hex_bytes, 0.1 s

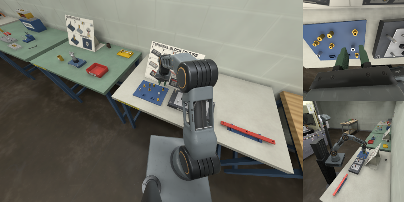R 84 561 543, 1 100 0, 95 -1 -32, 30. Base. Camera 671, 0 83 56, 100 0 0

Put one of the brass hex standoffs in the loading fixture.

84B6B68228098097DDAE1800800800
